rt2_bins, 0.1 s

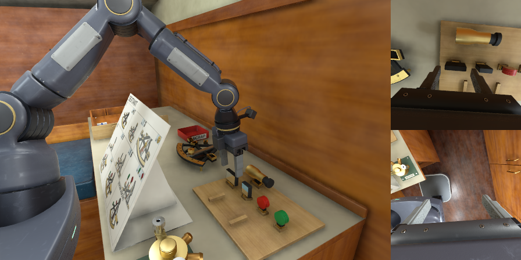R 300 -353 395, 0 0 -100, 0 -100 0, 110. L 568 218 76, 12 3 -99, 26 -97 0, 64. Base. Camera 365 -324 406, 17 92 -34, 98 -19 -3

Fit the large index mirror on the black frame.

0 128 128 128 128 128 128 0 129 128 123 128 128 128 108 128 128 128
